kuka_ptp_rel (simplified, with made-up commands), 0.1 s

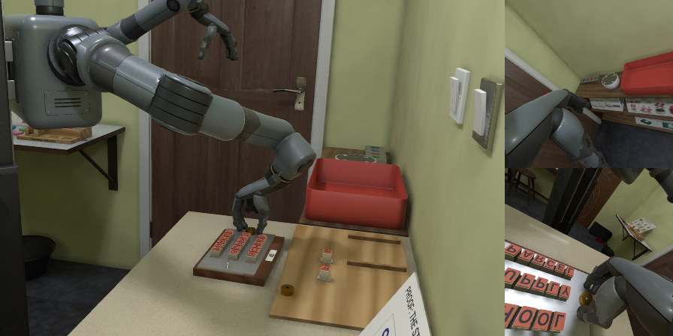R joints 19 78 -37 103 113 -76 -98, 412 -344 40, 1 -1 -100, -40 92 -1, 33, tips 17 22 123, 26 72 125, 6 71 125, -13 40 67. L joints 67 59 -37 116 62 -98 60, 587 148 414, 0 0 -100, -100 0 0, 96, tips 17 13 122, 29 -106 123, 6 -107 125, -18 -107 121. Torso joints 669. Camera -251 -1318 506, 54 80 -26, 83 -55 5

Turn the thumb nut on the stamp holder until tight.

R: PTP_REL {A1 -0.03, A2 -0.06, A3 -0.02, A4 -0.12, A5 -0.04, A6 0.02, A7 -0.12}
R: GRIP(30.8)
R: SET_thumb({thumb_x 0.1, thumb_y 0.9, thumb_z 0.0})
R: SET_index({index_x -0.4, index_y -2.0, index_z 0.0})
R: SET_middle({middle_x 0.0, middle_y -1.8, middle_z 0.0})
L: PTP_REL {A1 0.01, A2 0.02, A3 0.03, A4 0.12, A5 0.02, A6 -0.07, A7 0.08}
